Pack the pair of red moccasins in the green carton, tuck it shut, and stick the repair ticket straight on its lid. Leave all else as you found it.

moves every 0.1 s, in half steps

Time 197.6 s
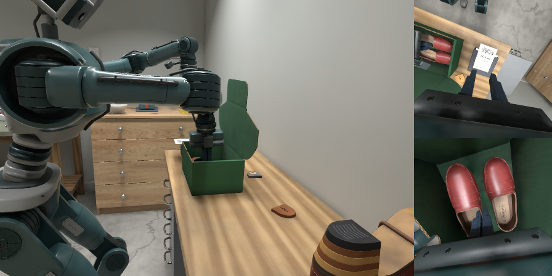C515 R503589470507600501598493519002e497515397 L482535527500600500467500594030e418500562

R500542500500500500516e498516510
R498520500
hold
R500500500
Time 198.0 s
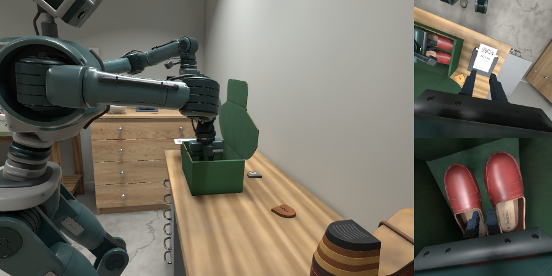C515 R503594470507600501598493519018e497517398 L482535527500600500467500594030e418500562

hold
hold
hold
R500464498 L520498499500516498500
R499428496 L540496498497532496500
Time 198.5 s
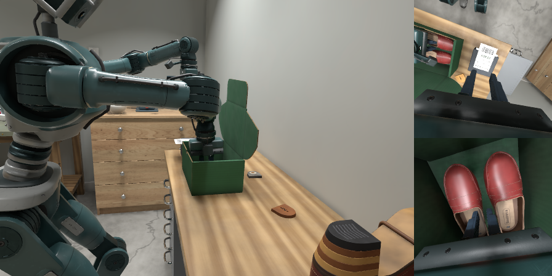C515 R503591470507600501598493519018e497516397 L484535527500600500471500596030e419500562

R504412489 L544494495497536496500
R507410481502500502504 L541492494497536496500
R511410468504500501500 L537492492497538494500
R514412457505500503500 L535492490497538494500
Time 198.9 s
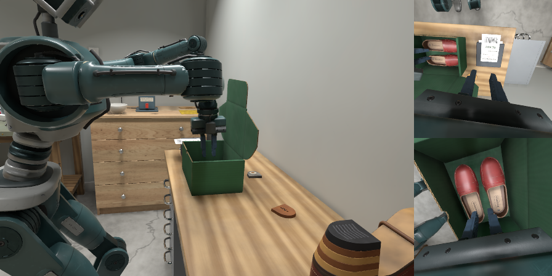C515 R505572466507600503598493519022e498506390 L493533525503600497499503600030e425500558

R512414449505498503500 L533492491497536496500
R513418443507498503503 L533492491497536496500
R513422439509498505500 L529494491497536494500
R512426437509498505500 L527494492497536494500
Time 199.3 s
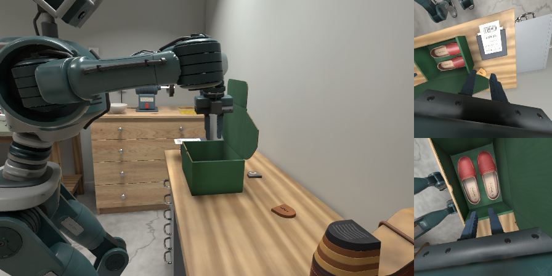C515 R507555456505600508598494519025e496499374 L499532523505600494524504597030e430500554

R516430435511498504500 L527496494497538494500
R522432432513498506505e476486425 L527496492497538494500
R530434435513498508500e475490433 L525496492497536494500
R541438441515498508500e478492447 L523494492497536494500
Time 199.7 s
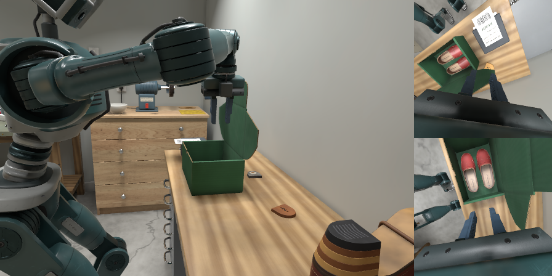C515 R512538439500598518598497520030e491496358 L505530521506599490553505585030e434500551

R560450456517498507500e487500468 L523496492497536494500
R575464474517498507500 L523498492497538496500
R586486505520498509500 L523500492497538496500
R585502527520498509500 L521500493497536494500
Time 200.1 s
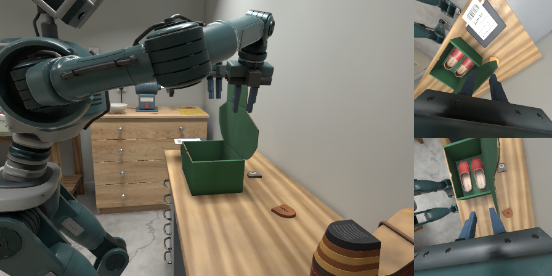C515 R528530434493595532598500521030e491497356 L510530520506599486575505566030e438500547

R552506522 L519500493497536494500
R518502509504500499500 L517500493497536496500
R500500502 L517500493497538496500
L517502493497538494500
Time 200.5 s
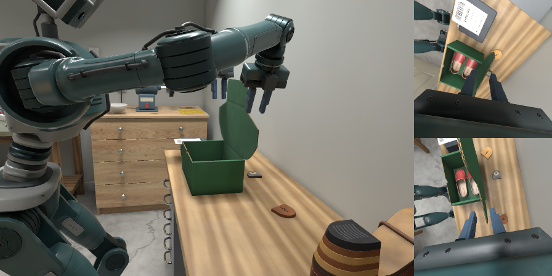C515 R535531437491593537598500522030e492498361 L515529518505598482591503542030e442501543

L515504494497536494500e510496486
L513504494497534494500
L510502496499522496500
hold
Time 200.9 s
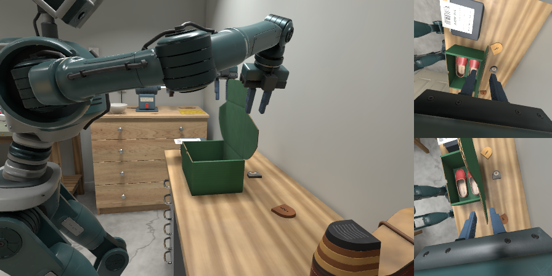C515 R535531437492593537598500522030e492498360 L517530517504598480598500520030e444500540

L500500500500500500500
hold
hold
hold
R497518507 L503516491
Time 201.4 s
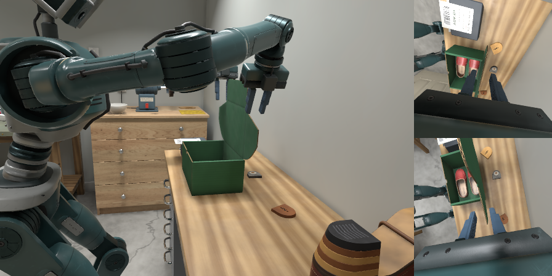C515 R535531437492593537598500522030e492498360 L517530517504598480598500520030e444500540

R494536513500502500500 L504532485500498500500
R496542515 L504538485
R498536514 L502534490
R496532515500500498500 L501534492500500498500
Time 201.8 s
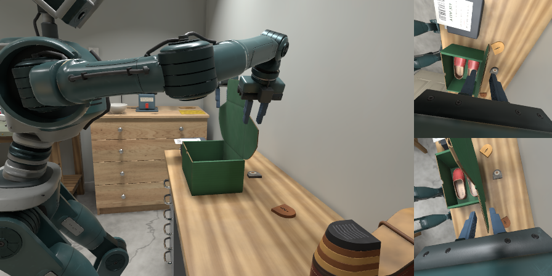C515 R534540440492593537598500521030e493502361 L518539514504598480598500521030e444504541

R496530513 L501532494
R499518506 L502520498
R500506502
hold
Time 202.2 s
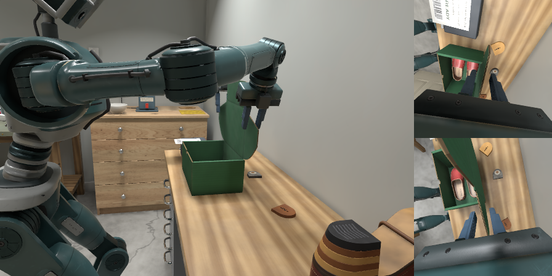C515 R533543441493593536598499521030e493503361 L518542513505598480598500521030e444507541

R500500500500500500477 L498498500500500500477
hold
L500500500
hold
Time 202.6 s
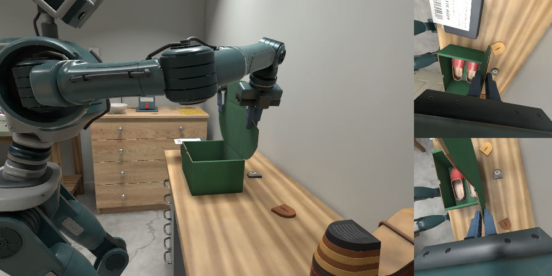C515 R533543441493593536598499521004e493503361 L518542513505598480598500521007e444507542

hold
hold
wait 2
R494500499498516500500 L495500497502484500500
R488500498494530501500 L489500496502470502500
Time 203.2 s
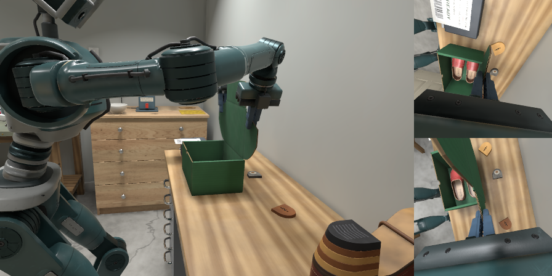C515 R533543441494593536599500517004e493503360 L518542513506598480597500525005e443507542

R486500498494536499500 L485498496502464502500e483494519
R488500500494538499500 L487498494502464502500
R488500502494536501500e495482495 L489498494502464502497
R486500502492536501500 L489498492502464502500
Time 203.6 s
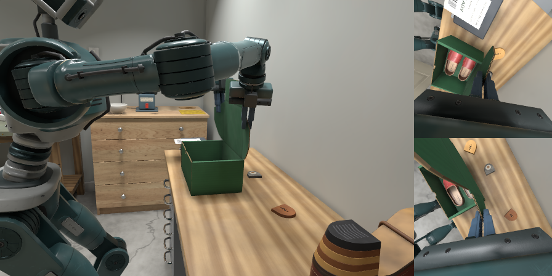C515 R530543441504595532599500489005e492500358 L515542512509598484586500551004e440506546

R484500504492536501500 L489498492502464502500
R486500504494536501500 L489500492502464502504
R487500506494536503500 L490500489503464504500
R487500506494536503500 L492500487503464504500
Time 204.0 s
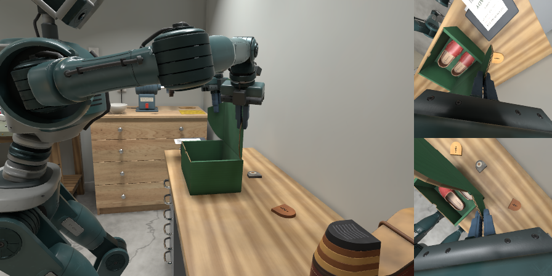C515 R527543442510596526593500463005e491498358 L513542511512599488569500572004e439506548

R487500508494536503500 L494500487502464502500
R489500510494536503500 L492500487502464502500e498490500
R489500510494536503500 L492500485501464504500
R489500510494536503500 L494500485501464504500
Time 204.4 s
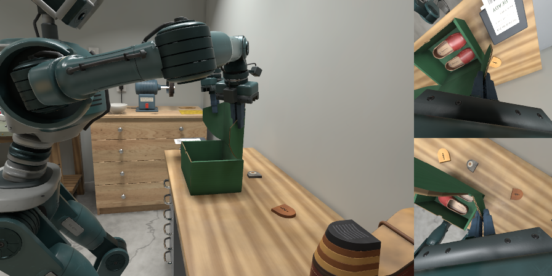C515 R525543443514597519581500442005e492495362 L511542509513599493550499587004e439505547

R490500512495536505500 L496500484501464504500
R490500512495536505500 L498500484500464502500
R492500511495536505500 L498500484500466502500
R492500511497536505500 L498500484501466504500
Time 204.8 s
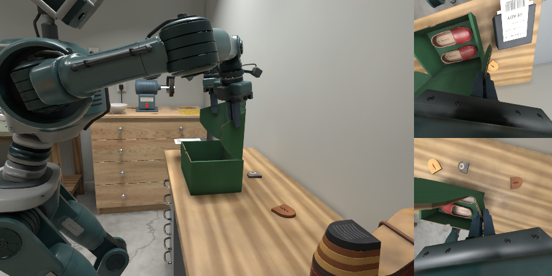C515 R523543445515598512563500422004e493493367 L510542506513599497524500597004e440504546

R494500513497536507500 L499500482501464504500
R494500515497536507500 L499500482498464502500
R494500515501536506500 L501500484496466503500e507492491
R494498515505536503500 L501500484492466501500
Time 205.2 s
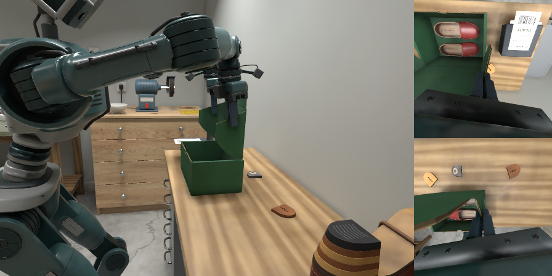C515 R521543448513599506536501407004e494491372 L510542503511599500494500600004e442503544

R494500515509536503500 L501500482492466499500
R494500515510534500500 L501502484491466495500
R491502509509528495500 L498504484493472491500
R489506506508522489500 L492506485494478487500
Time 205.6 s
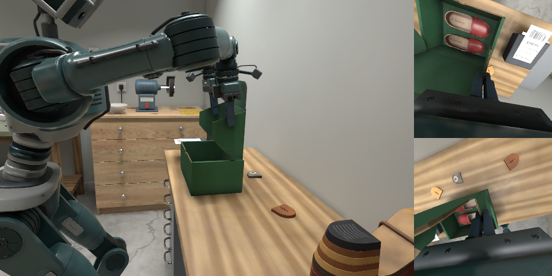C515 R520543450515599508514506401004e494491372 L510542500514599498472506596005e441503544

R482510503509514480500e493490481 L484510488499486480500
R477514497508508474500e491486479 L476512490502492473500
R475518494508504470500e492494477 L472516490503498469500
R475522494509502468500 L472518490505500467500
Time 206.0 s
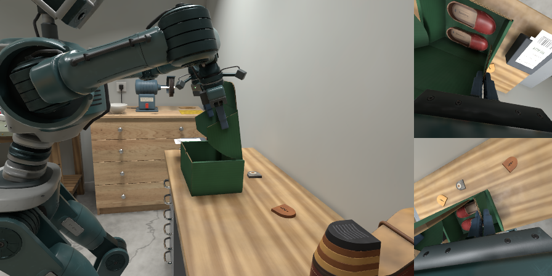C515 R516545450531594512506511401005e492489368 L506544498531595501464511593005e435506551

R475524494509500468500 L472522492505500469500e463510532
R475526494507500469500 L472524492505500469500
R477528495507500467500 L474526492505502469500
R481526497507500469500 L477524494504502471525
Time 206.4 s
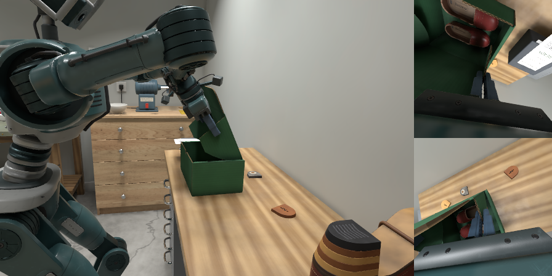C515 R509551449556581518510515402005e492490366 L499550496556582506468515594006e428509557

R488516498505500483500 L485516494501500484500
R496506499501500496500 L495506497499500494500
hold
hold
